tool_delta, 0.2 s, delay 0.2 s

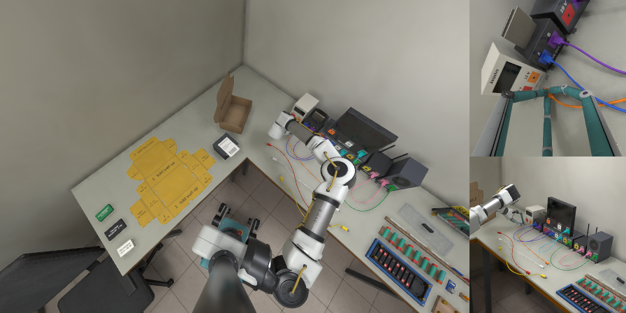R 375 888 577, 56 64 53, -45 77 -46, 5, tips 0 -5 197, 10 4 198, -10 5 198. Base. Camera 930, 0 93 37, 100 0 0

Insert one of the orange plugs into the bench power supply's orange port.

R502481519503502503495t500502499i487498495m513497495 B500500500
